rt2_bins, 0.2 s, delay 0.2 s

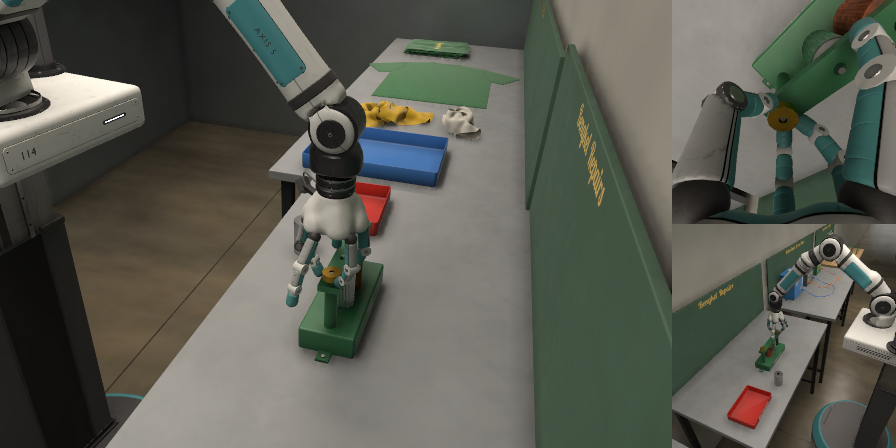R 621 94 154, 0 0 -100, 100 3 0, 25, tips 0 -22 145, 89 -29 145, 11 16 146, -11 16 146, -90 -29 145. Base. Camera 909 -593 676, -33 80 -50, 92 40 3

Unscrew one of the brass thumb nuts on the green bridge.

0 128 128 128 128 127 209 240 128 128 128 128 128 128 128 128 128 128 128 128 128 128 128 128 128 128
